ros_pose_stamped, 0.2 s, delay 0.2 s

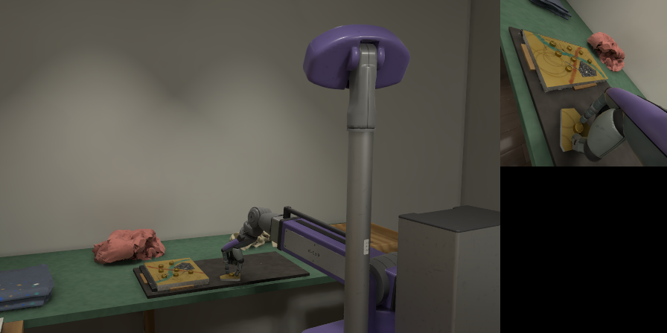R 644 126 36, -2 -1 -100, 91 42 -2, 8, tips 15 29 122, 15 66 123, 6 37 87, -9 32 79, -18 32 71. Base. Camera -836 872 601, 87 -48 -12, -48 -88 0
pose: {position: {x: 0.6435, y: 0.1262, z: 0.0361}, orientation: {x: -0.539, y: -0.842, z: 0.007, w: 0.007}}
gripper: {position: 0.0079}
thumb: {thumb_x: 0.0150, thumb_y: 0.0287, thumb_z: 0.1217}
index: {index_x: 0.0153, index_y: 0.0664, index_z: 0.1227}
middle: {middle_x: 0.0063, middle_y: 0.0367, middle_z: 0.0870}
ring: {ring_x: -0.0086, ring_y: 0.0316, ring_z: 0.0787}
little: {little_x: -0.0183, little_y: 0.0318, little_z: 0.0705}
base: {forward: 0.0000, left: 0.0000, turn_left: 0.000}

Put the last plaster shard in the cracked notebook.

pose: {position: {x: 0.6430, y: 0.1262, z: 0.0337}, orientation: {x: -0.539, y: -0.842, z: 0.007, w: 0.006}}
gripper: {position: 0.0000}
thumb: {thumb_x: 0.0151, thumb_y: 0.0356, thumb_z: 0.1217}
index: {index_x: 0.0163, index_y: 0.0609, index_z: 0.1216}
middle: {middle_x: 0.0063, middle_y: 0.0368, middle_z: 0.0872}
ring: {ring_x: -0.0086, ring_y: 0.0318, ring_z: 0.0777}
little: {little_x: -0.0178, little_y: 0.0322, little_z: 0.0701}
base: {forward: -0.0002, left: 0.0000, turn_left: 0.000}
